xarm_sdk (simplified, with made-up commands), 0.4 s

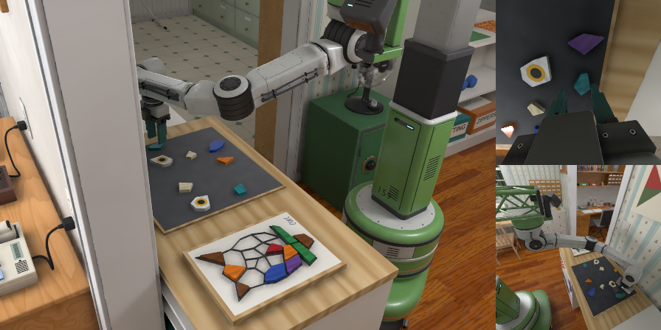R 788 -337 56, -1 0 -100, 26 -97 0, 43. Base. Camera 1259 919 818, -46 -70 -55, -84 54 3
arm.set_servo_cartesian([787.9, -337.4, 56.3, -179.8, 0.3, 15.1])
arm.set_gripper_position(388)
base.move(0.0, 0.0, 0.0)

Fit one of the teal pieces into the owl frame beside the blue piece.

arm.set_servo_cartesian([789.5, -342.9, 50.1, -180.1, -0.2, 15.5])
